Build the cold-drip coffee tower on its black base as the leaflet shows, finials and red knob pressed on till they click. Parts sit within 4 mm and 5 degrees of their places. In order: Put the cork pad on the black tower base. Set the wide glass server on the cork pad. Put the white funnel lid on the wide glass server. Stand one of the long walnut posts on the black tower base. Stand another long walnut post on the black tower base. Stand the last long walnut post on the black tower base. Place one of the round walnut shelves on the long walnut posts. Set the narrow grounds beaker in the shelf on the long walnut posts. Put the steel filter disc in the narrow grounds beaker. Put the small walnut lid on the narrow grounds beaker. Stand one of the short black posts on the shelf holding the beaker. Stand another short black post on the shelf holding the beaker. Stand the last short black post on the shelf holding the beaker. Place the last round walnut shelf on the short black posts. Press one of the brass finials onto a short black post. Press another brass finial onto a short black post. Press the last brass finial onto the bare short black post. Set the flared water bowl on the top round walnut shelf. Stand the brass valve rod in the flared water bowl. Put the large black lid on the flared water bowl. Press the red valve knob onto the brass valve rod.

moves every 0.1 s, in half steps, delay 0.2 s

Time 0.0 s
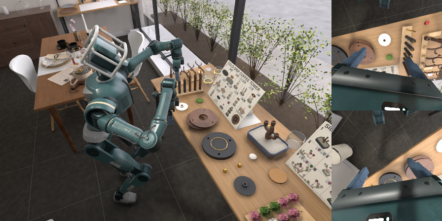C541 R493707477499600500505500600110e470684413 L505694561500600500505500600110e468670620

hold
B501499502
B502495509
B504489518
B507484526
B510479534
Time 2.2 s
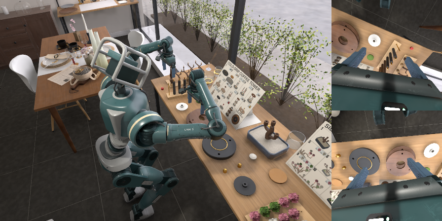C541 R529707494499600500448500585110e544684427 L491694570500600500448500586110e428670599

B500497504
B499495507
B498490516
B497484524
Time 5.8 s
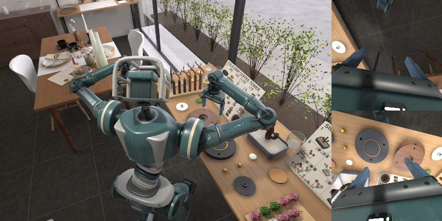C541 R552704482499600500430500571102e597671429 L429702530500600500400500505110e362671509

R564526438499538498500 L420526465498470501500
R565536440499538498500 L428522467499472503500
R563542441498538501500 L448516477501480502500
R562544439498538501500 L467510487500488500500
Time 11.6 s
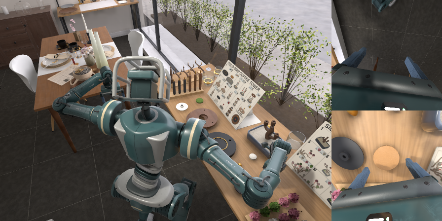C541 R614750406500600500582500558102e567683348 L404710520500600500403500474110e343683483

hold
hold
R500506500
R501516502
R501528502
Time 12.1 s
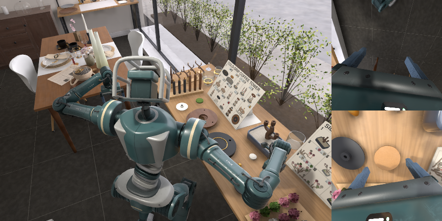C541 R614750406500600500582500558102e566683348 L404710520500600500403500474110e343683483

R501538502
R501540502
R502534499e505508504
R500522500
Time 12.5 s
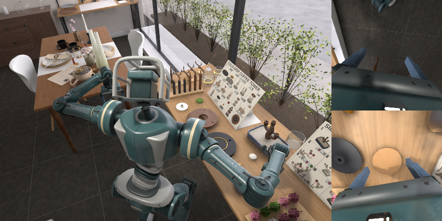C541 R614757406500600500582500558102e568683349 L404710520500600500403500474110e343683483

R501512502
hold
hold
hold
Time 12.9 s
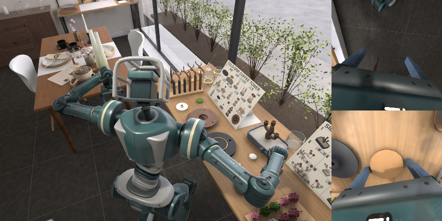C541 R614761406500600500582500558102e569684350 L404710520500600500403500474110e343683483

R500500500500502500480
hold
hold
hold
hold
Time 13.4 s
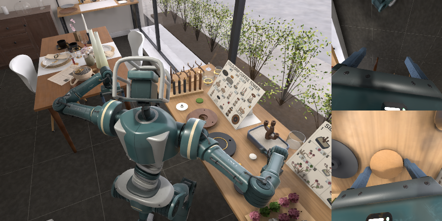C541 R614761406500600500582500557089e569684350 L404710520500600500403500474110e343683483

hold
R500500500500500500494
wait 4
R500494500
R498486501
R492472507
R486462515
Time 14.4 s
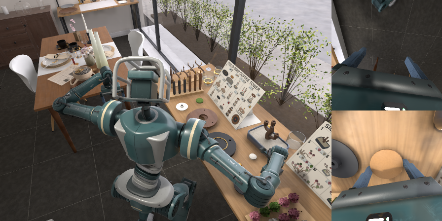C541 R614760406500600500582500557086e569684350 L404710520500600500403500474110e343683483

R470460533e500500500
R454464549e507502505
R444470564e519500512
R438476572e528502521
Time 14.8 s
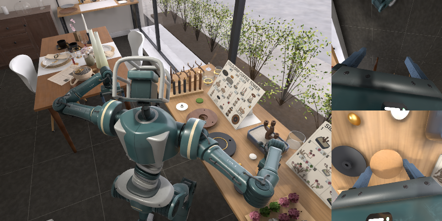C541 R609752411500600500582500557086e568683349 L404710520500600500403500474110e343683483

R434476574e536504530
R434476574e541502536
R433480573e546500545
R433486573e552502558
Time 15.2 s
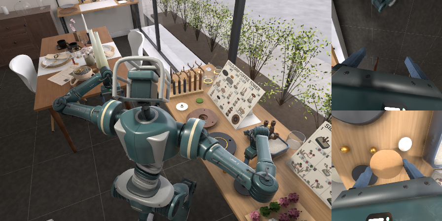C541 R595746427501600500582500557086e574684354 L404710520500600500403500474110e343683483

R434492574
R434496574
R433498575
R434500574
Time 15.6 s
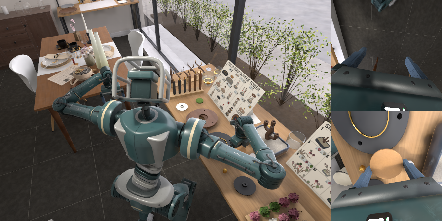C541 R581744443500600500582500557086e585684366 L404710520500600500403500474110e343683483

R438500572
R444500567
R459500549
R475500528
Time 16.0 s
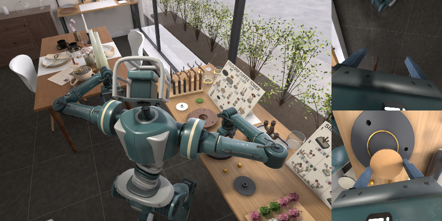C541 R566744459500600500582500557086e596683388 L404710520500600500403500474110e343683483

R487498514
R496500505500498500500
R500500500
hold
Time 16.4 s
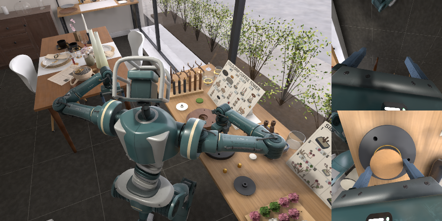C541 R561744465500600500582500557086e599684400 L404710520500600500403500474110e343683483

hold
R502506499
R502512499
R502522499
R503530501
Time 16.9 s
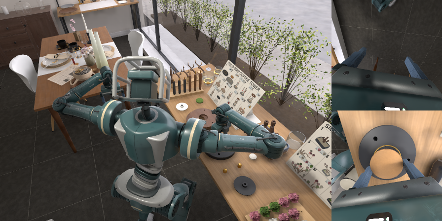C541 R561744465500600500582500558086e599684400 L404710520500600500403500474110e343683483

R503534501
R502532499
R502526499
R500518500
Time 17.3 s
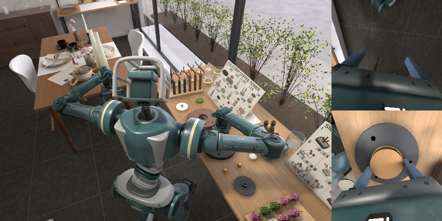C541 R562750465500600500582500558086e599685400 L404710520500600500403500474110e343683483

R500510500
R500506500
hold
hold
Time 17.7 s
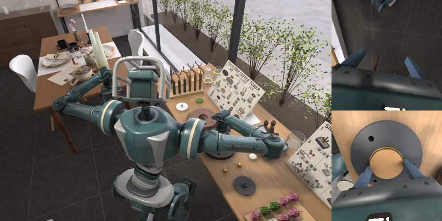C541 R562755465500600500582500558086e599686400 L404710520500600500403500474110e343683483

hold
R500500500500500500514
R500500500500500500512
hold
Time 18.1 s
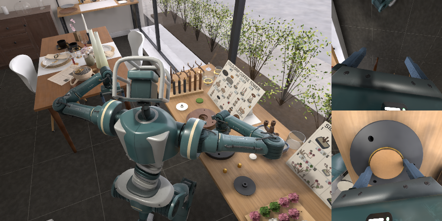C541 R562755465500600500582500558087e599686400 L404710520500600500403500474110e343683483

hold
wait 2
R500488500
R500474500500502500504
R506454503500506500500
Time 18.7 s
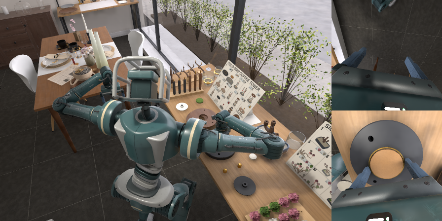C541 R562755465500600500582500558098e599686400 L404710520500600500403500474110e343683483

R514436508501510502500
R524428514501520502500
R532430521503528501500
R541432527504534502500e501482502 Le500502500
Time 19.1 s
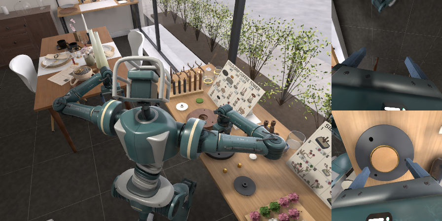C541 R564743466500600501585500553102e599684399 L404710520500600500403500474110e343683483

R544434528504536502500
R544434528503536501500
R543436526503534501500
R544434528504536500500
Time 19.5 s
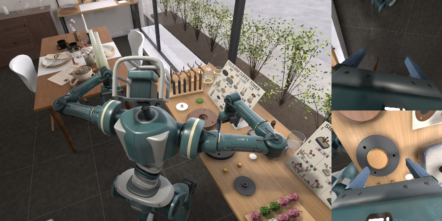C541 R573728472499600504596500529102e598681399 L404710520500600500403500474110e344683483

R544434528504536500500
R544434528504536500500
R545438527504536500500
R553448520503536498500
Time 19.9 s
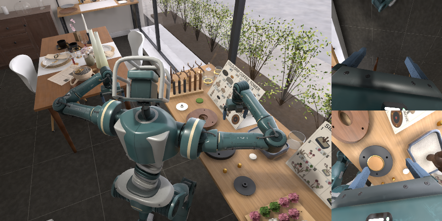C541 R582714478499600507600500502102e599678402 L404710520500600500403500474110e343683483

R562462515503536498500
R571478508503536498500e499492503
R580492503503536498500e499494494
R583498501505536497500
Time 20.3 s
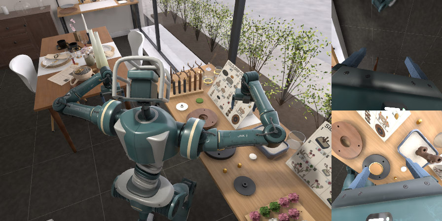C541 R594703482502600510597500475102e599676407 L404710520500600500403500474110e343683483

R585500500505536497500
R586502497503536498500
R586500497503536498500
R584500498502536496500
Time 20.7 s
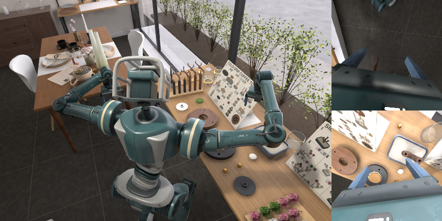C541 R613703482506599511586500449102e599675406 L404710520500600500403500474110e344683483

R584500498504536495500
R585502500504536495500
R583504496502536496500
R577514490501536495500
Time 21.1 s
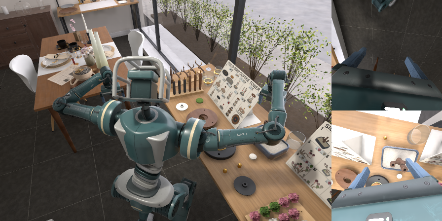C541 R631703482511599511569501428102e599675409 L404710520500600500403500474110e344683483

R571528483501536495500
R561542474501536495500
R556552468501536495500
R554556465501536495500
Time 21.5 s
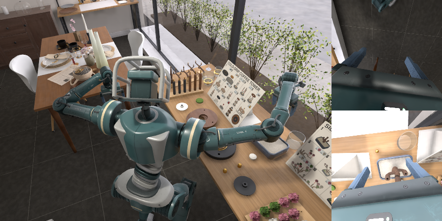C541 R648707479517598509546500411102e599675413 L404710520500600500403500474110e344683483

R552556466502536496500
R551556464502536496500e499506494
R553558463501536495500
R549552465501534495500
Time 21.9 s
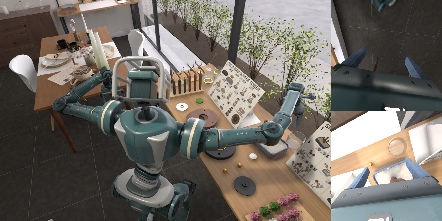C541 R659720471521598504521500402102e599678412 L404710520500600500403500474110e344683483

R545548470500532496500
R533536477499524498500
R520524486499514498500
R509512492
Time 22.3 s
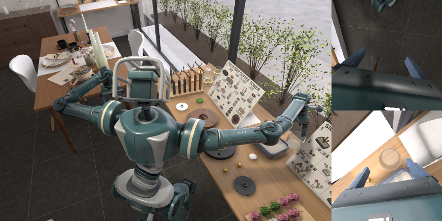C541 R670731464525597499496500400102e600680414 L404710520500600500403500474110e344683483

R503502498
hold
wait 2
R500508500
R499516498
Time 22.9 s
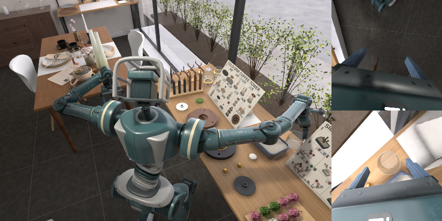C541 R671733462526597498492500400102e600681416 L404710520500600500403500474110e344683483

R498532497500502500500
R498544497
R499552498
R499552498
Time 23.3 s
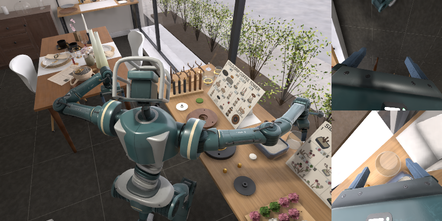C541 R671738462526597497491500400102e600682415 L404710520500600500403500474110e344683483

R500548500
R500538500
R498526501
R500514500
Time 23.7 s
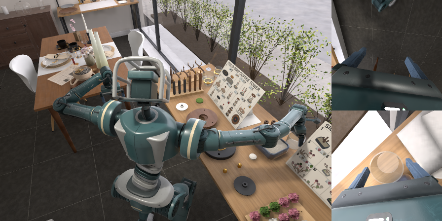C541 R671749462526597497491500400102e600686415 L404710520500600500403500474110e344683483

hold
hold
hold
R500500500500500500481
hold
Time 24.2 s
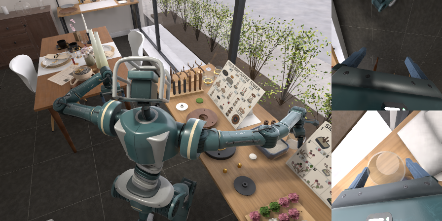C541 R671751462526597497491500400102e599687416 L404710520500600500403500474110e344683483

hold
hold
hold
R500500500500500500495
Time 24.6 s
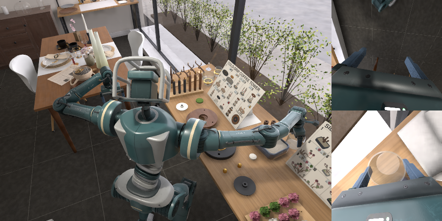C541 R671751462526597497491500400087e599687416 L404710520500600500403500474110e344683483

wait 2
R500492500
R498482501
R494464506500496500500
R486446512500492500500
R472430523500488500500
R459420533500482500500
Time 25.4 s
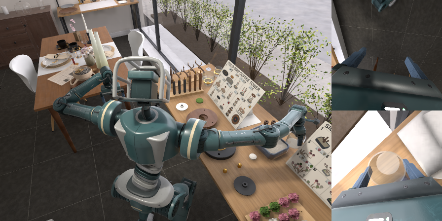C541 R671748462526597498492500400087e600686415 L404710520500600500403500474110e344683483

R450418542500476500500
R447418544500474500500
R446420547500474500500
R444420548500474500500
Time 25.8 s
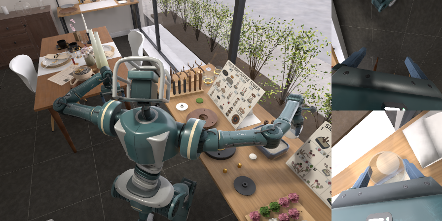C541 R663731469526597501505500400087e600681411 L404710520500600500403500474110e344683483

R444420548500472500500
R443418546500472500500
R445418545501474502500e496470521
R445424545500476500500
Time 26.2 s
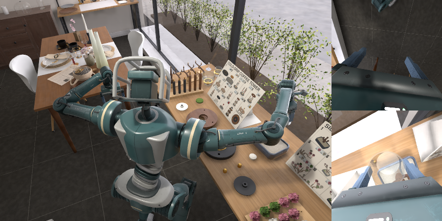C541 R651714479525597506525500403087e599677412 L404710520500600500403500474110e344683483

R440446536500478500500
R432472525500482500500
R423508510
R418538498500496500500
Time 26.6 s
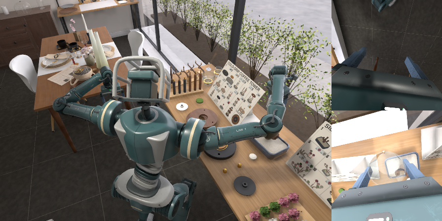C541 R638698488524597511543500410087e599672417 L404710520500600500403500474110e344683483

R414554491
R412558491499500503500
R411562489
R412562488
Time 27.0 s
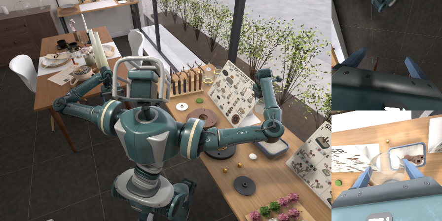C541 R620704489524596512547500412087e599675411 L404710520500600500403500474110e344683483

R415558489
R423552491
R443540493
R465526495
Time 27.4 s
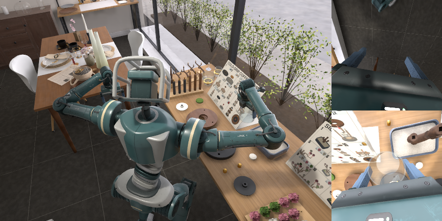C541 R601717486523596512547500412087e599678407 L404710520500600500403500474110e344683483

R482512497
hold
hold
hold
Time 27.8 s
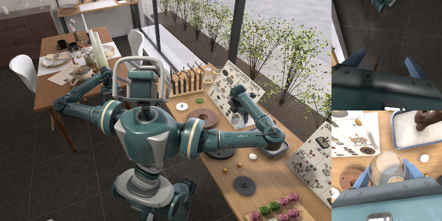C541 R592723485523597512547500412087e599680406 L404710520500600500403500474110e344683483

B500501497
B501501489
B503502478
B505503467
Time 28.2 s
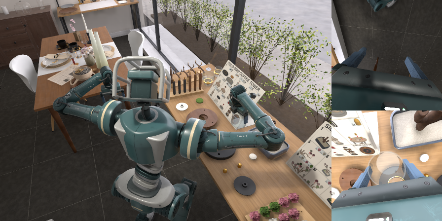C541 R593723484523597512547500412087e599680406 L405710520500600500403500475110e344683483

B506505456
B507505447
B508506439
B508507432
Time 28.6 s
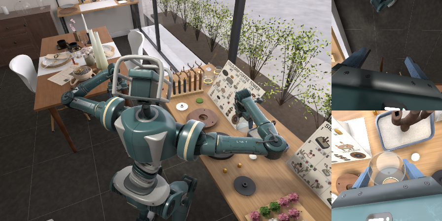C541 R598723472524597509536500407087e597680395 L415710529500600500401500486110e349683497

B509507427
B510507424
B510507422
B510507422
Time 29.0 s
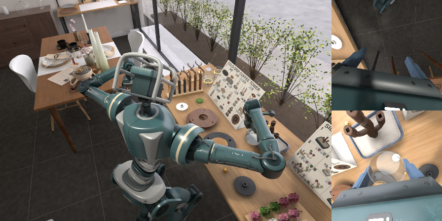C541 R605723448526597504516500401087e587680374 L438710541500600500400500507110e366683523

B510507425
B509507429
B508507434
B508506442
